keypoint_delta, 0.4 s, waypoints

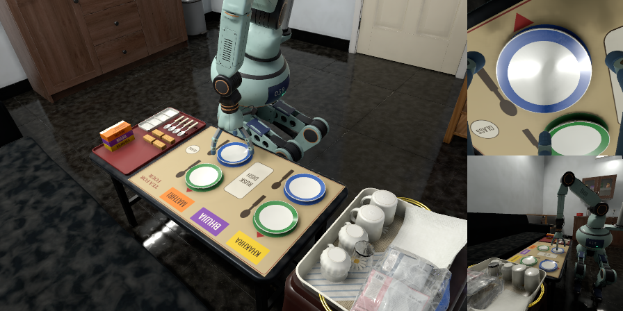R -63 754 1028, -1 100 0, -9 0 -100, 140, tips 0 -78 146, 68 39 147, -68 39 147. Base. Camera 1240, -5 62 79, 100 8 0

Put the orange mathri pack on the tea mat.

R486475504495500474507500526t500513500i487493500m513494500 B500500500
